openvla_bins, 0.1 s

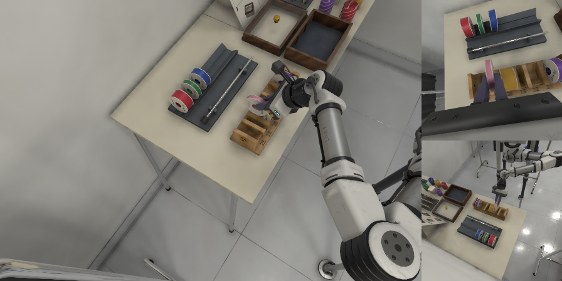R 150 -106 875, -47 6 88, 55 -76 34, 12. Camera 894, -5 -44 -90

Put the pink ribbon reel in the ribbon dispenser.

129 130 130 128 128 128 0
